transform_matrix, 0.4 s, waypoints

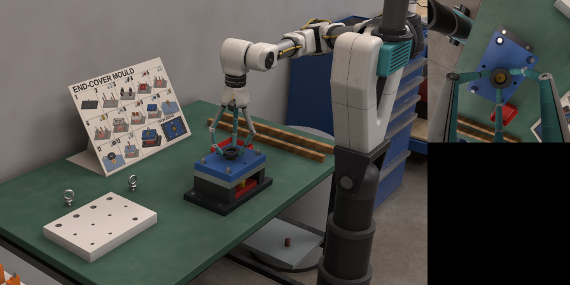R 402 -30 989, 0 -1 -100, 100 -1 0, 50, tips 0 -27 199, 30 18 199, -27 16 199. Base. Camera -484 1256 1735, 54 -73 -42, -79 -61 3
matrix: 0.008 1.000 0.000 0.402 1.000 -0.008 -0.005 -0.030 -0.005 0.000 -1.000 0.989; gripper: 0.050; thumb: 0.000 -0.027 0.199; index: 0.030 0.018 0.199; middle: -0.027 0.016 0.199
base: 0.000 0.000 0.000

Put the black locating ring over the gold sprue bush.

matrix: 0.007 1.000 0.000 0.402 1.000 -0.007 -0.005 -0.030 -0.005 0.000 -1.000 0.980; gripper: 0.035; thumb: 0.000 -0.016 0.197; index: 0.011 0.009 0.195; middle: -0.007 0.008 0.194
